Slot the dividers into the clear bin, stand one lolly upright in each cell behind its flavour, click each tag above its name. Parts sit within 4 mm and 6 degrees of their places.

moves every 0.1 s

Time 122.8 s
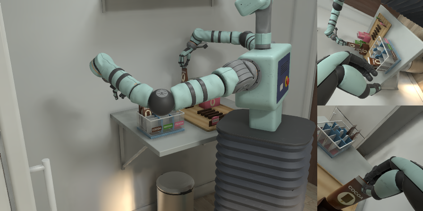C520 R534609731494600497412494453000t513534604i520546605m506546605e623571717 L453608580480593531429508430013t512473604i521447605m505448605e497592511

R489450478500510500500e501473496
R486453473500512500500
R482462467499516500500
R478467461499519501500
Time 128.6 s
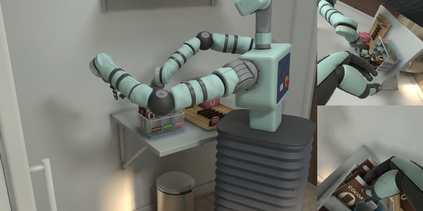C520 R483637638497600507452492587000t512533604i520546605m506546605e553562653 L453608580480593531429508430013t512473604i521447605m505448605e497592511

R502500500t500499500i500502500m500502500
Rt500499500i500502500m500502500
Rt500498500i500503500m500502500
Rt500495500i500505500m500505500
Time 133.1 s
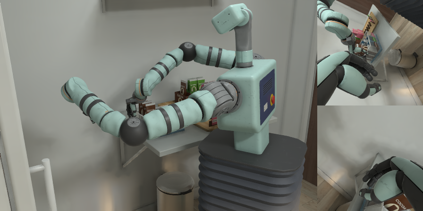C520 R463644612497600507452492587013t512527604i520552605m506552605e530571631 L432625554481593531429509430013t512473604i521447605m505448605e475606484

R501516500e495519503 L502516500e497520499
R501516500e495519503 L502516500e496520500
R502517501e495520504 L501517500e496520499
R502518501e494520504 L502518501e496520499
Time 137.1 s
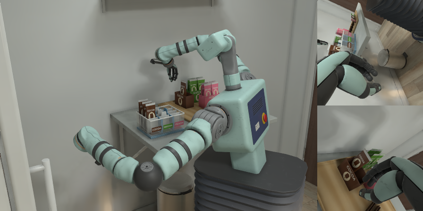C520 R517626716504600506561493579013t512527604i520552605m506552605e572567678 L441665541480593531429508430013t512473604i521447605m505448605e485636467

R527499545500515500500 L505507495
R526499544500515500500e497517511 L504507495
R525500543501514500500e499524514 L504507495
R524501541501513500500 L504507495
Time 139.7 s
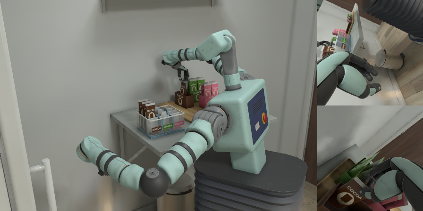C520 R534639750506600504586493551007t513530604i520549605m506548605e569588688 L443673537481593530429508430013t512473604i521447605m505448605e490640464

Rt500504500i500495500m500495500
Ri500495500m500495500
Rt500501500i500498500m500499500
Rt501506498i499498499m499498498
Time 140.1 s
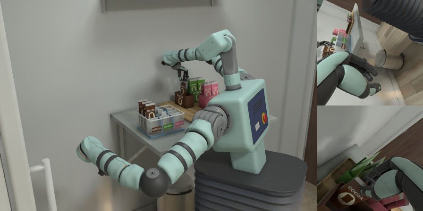C520 R534639750506600504586493551002t513531605i521545606m506545606e569588688 L443673537481593530429508430013t512473604i521447605m505448605e490640464

Rt501512495i498496497m499496496
R502498499t501515494i498494497m499494496
R501494499t501513495
R501487498t501513495i498493497m499493497
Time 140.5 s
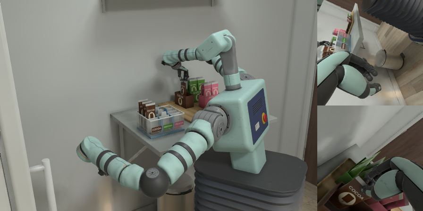C520 R534638750506600504586493551000t513533604i520545605m505545605e569588688 L443673537481593530429508430013t512473604i521447605m505448605e490640464

R500477496500499500500
R499467493500498500500
R497459488500496500500
R495455483500494500500
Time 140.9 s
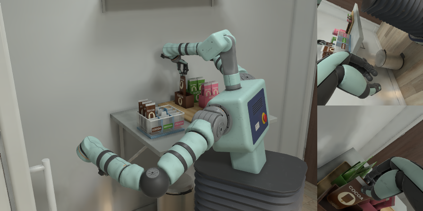C520 R533625747506600504584493554000t512533604i519545605m505545605e570581686 L443673537481593530429508430013t512473604i521447605m505448605e490640464

R492455478500492500500
R491457474500491500500
R490460471500490500500
R488462468500488500500
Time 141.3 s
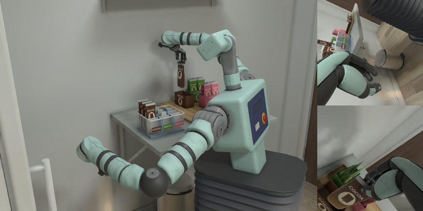C520 R529609738505600505577493564000t512533604i519545605m505545605e575570681 L443673537481593530429508430013t512473604i521447605m505448605e490640464

R487466466500487500500
R487470464500487500500
R485475460499486500500
R484482458499485500500
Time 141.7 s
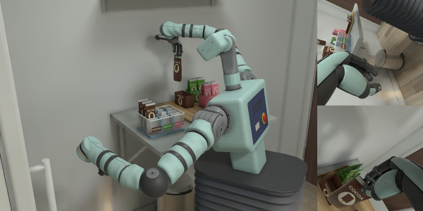C520 R523594719504600506560492580000t512533604i519545605m505545605e578561675 L443673537481593530429508430013t512473604i521447605m505448605e490640464

R483490456499484500500
R482496455499483500500
R482498454500483500500
R482499454500483500500e496495494
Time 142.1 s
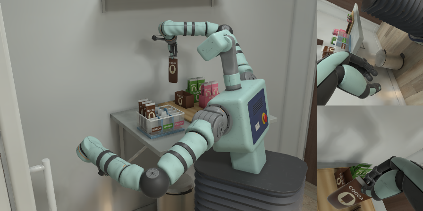C520 R515591699503600508538492592000t512533604i519545605m505545605e580556671 L443673537481593530429508430013t512473604i521447605m505448605e490640464

R482499454499483500500e493497495
R482499455498483500500
R482499455499483500500
R482499455499483500500
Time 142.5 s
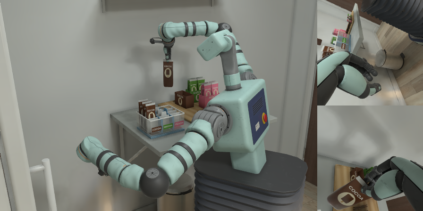C520 R507591678501600508512492599000t512533604i519545605m505545605e578554667 L443673537481593530429508430013t512473604i521447605m505448605e490640464

R482499455499483500500
R482499455499483501500e484500493
R482499455499483501500t500513495i499494498e482501493
R483499455499483500500e481501490
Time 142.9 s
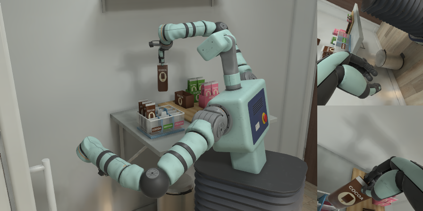C520 R500591660499600508489492599000t512533604i519545605m505545605e571552663 L443673537481593530429508430013t512473604i521447605m505448605e490640464

R483500455499483500500
R483503458499484501500
R485510462499486501500
R488520468499488500500
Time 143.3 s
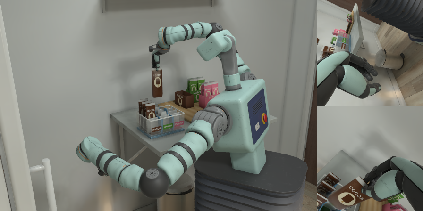C520 R493593640497600507465492593000t512533604i519545605m505545605e564553657 L443673537481593530429508430013t512473604i521447605m505448605e490640464

R491529476499490500500
R493534483499493501500e480516505
R496531490499496501500e483516506
R499523495499498500500
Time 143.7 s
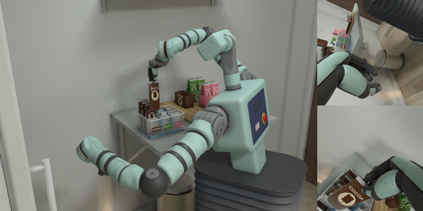C520 R488608630496600506453493588000t512533604i519545605m505545605e556558658 L443673537481593530429508430013t512473604i521447605m505448605e490640464

R502512498500499500500 L502498500
hold
hold
hold
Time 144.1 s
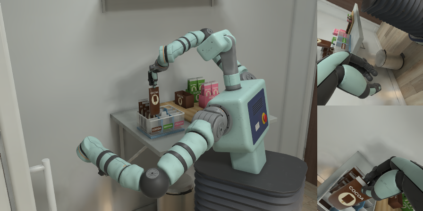C520 R488611629496600506452493587000t512533604i519545605m505545605e555559658 L444673537481593530429508430013t512473604i521447605m505448605e490640464

R501498501
hold
R501498501
R501498502
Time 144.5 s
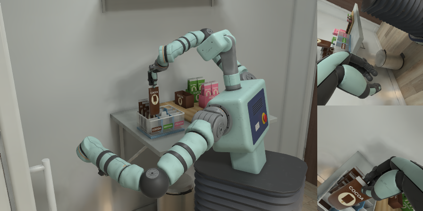C520 R488611629496600506452493587000t512533604i519545605m505545605e555559658 L443673537481593530429508430013t512473604i521447605m505448605e490640464

hold
hold
hold
R502500500
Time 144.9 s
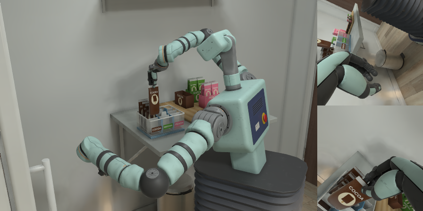C520 R488611630496600506452493587000t512533604i519545605m505545605e555559658 L443673537481593530429508430013t512473604i521447605m505448605e490640464

R502503500500499500500
R501507500
R501513500500499501500
R501524500
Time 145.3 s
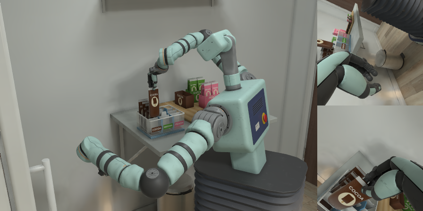C520 R488615630496600506451492587000t512533604i519545605m505545605e554561659 L443673537481593530429508430013t512473604i521447605m505448605e490640464

R501533501
R501536500e486520508
R502536500e486521508
R502527500e490515505
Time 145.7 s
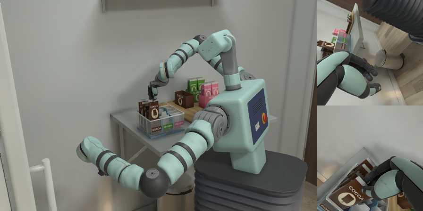C520 R488631630496600506450492587000t512533604i519545605m505545605e548568661 L443673537481593530429508430013t512473604i521447605m505448605e490640464

R502516500e493509501
R502506500500499500500
R502500500
hold
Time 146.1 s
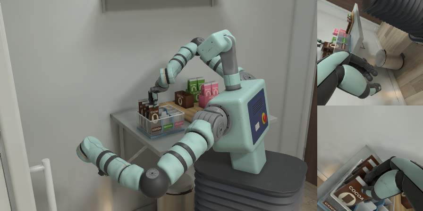C520 R488636630496600506450492586000t512533604i519545605m505545605e547570662 L443673537481593530429508430013t512473604i521447605m505448605e490640464

hold
R501500500
R501501500t499512495i499493497m500494497
R501501501
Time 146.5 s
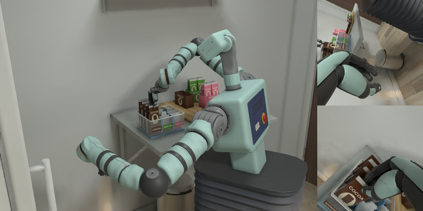C520 R488637630496600506450492586000t512533604i519545605m505545605e547571662 L443673537481593530429508430013t512473604i521447605m505448605e490640464

R501501501
R502501500
R502501500
hold
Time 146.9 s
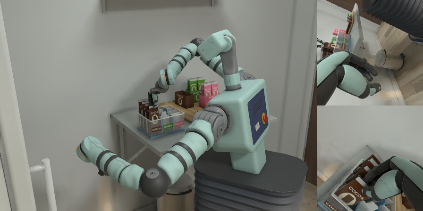C520 R488637630496600506450492586000t511533604i520544605m505545605e546571662 L444673537481593530429508430013t512473604i521447605m505448605e490640464

Rt500510497i499496499m500495498
Rt500503499i500499499m500498499
Rt500499500i500501500m500501500
Rt500499500i500501500
Rt500498500i500502500m500502500
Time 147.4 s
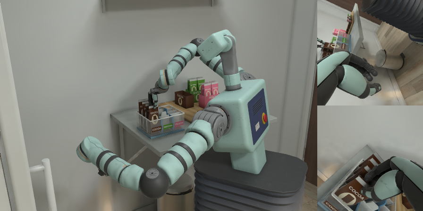C520 R488638630496600506450492586003t511531604i520546605m505546605e546571662 L443673537481593530429508430013t512473604i521447605m505448605e490640464

Rt500498500i500503500m500503500
Rt500497500i500504500m500504500
Rm500504500
Rt501498500i500503500m500503500
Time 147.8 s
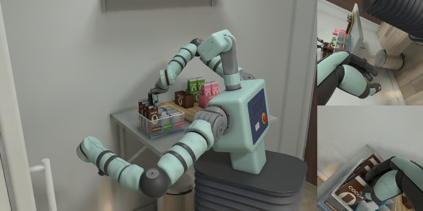C520 R488638630496600506450492586010t511528604i520550605m505551605e546571662 L443673537481593530429508430013t512473604i521447605m505448605e490640464

Ri500502500m500502500
Rt501499500i500502500
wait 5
R502499500
hold
hold
R502494500
R503488501
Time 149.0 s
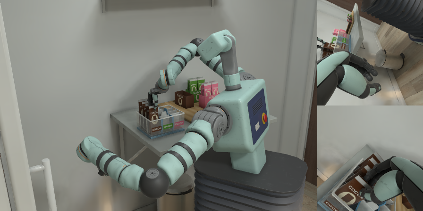C520 R488637630496600506450492586013t512527604i520552605m505552605e547571662 L443673537481593530429508430013t512473604i521447605m505448605e490640464

R505484505
R507482511
R512485519500501500500
R516490526
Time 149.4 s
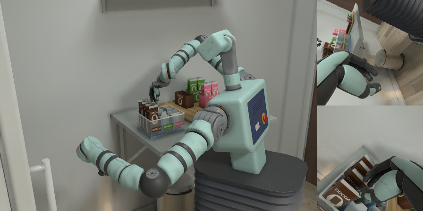C520 R491631635496600506450493586013t512527604i520552605m505552605e553568666 L443673537481593530429508430013t512473604i521447605m505448605e490640464

R520494533500501500500
R523498538500501500500
R525499542500501500500e535514530
R527498544500502500500
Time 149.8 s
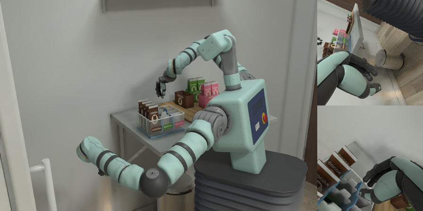C520 R498630649496600506451493587013t512527604i520552605m505552605e567571678 L443673537481593530429508430013t512473604i521447605m505448605e490640464

R528499545
R527499545
R527499545501501499500
R527499544501502499500
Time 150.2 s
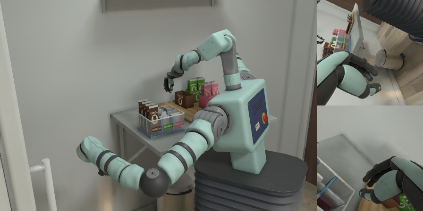C520 R510630672496600506453493588013t512527604i520552605m505552605e587578688 L444673537481593530429508430013t512473604i521447605m505448605e490640464

R526498544500502500500
R526498545
R527499545501501500500
R528499545501502500500
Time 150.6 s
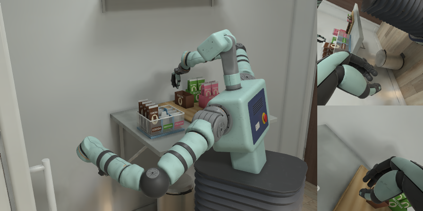C520 R521630692496600506454493589013t512527604i520552605m505552605e606585691 L444673537481593530429508430013t512473604i521447605m505448605e490640464

R527499544
R526499544500501500500
R526498544500501500500
R527498544501502500500
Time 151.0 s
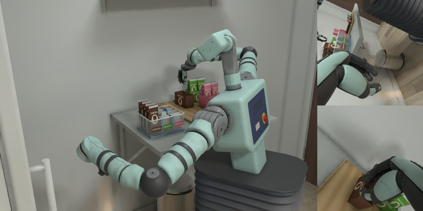C520 R532630713496600506456493590013t512527604i520552605m505552605e619589689 L444673537481593530429508430013t512473604i521447605m505448605e490640464

R527499544
R527499544
R526498544500501500500
R526498544500502500500
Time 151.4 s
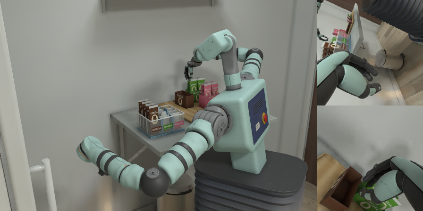C520 R541630731496600506457493590013t512527604i520552605m505552605e626590687 L444673537481593530429508430013t512473604i521447605m505448605e490640464

R526499544
R526499543501501500500
R526499542501502500500
R524499540
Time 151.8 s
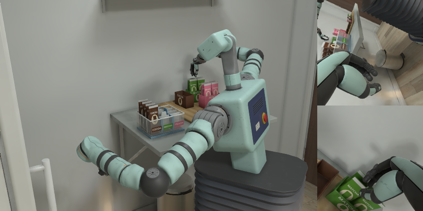C520 R552630751497600506459494591013t512527604i520552605m505552605e626591688 L444673537481593530429508430013t512473604i521447605m505448605e490640464

R520501535
R517504528501501500500
R513507521
R509507514
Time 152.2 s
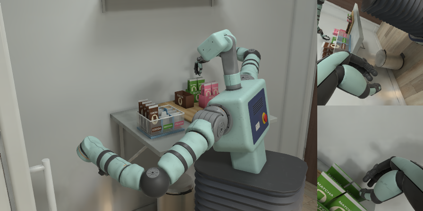C520 R560632767496600506461493592013t512527604i520552605m505552605e623592689 L444673537481593530429508430013t512473604i521447605m505448605e490640464

R505504507
hold
hold
hold
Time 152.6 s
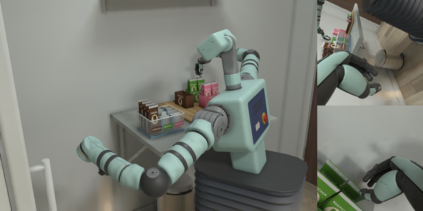C520 R562634769497600506461493592013t512527604i520552605m505552605e622592690 L444673537481593530429508430013t512473604i521447605m505448605e490640464

hold
hold
R500498498
R499498498
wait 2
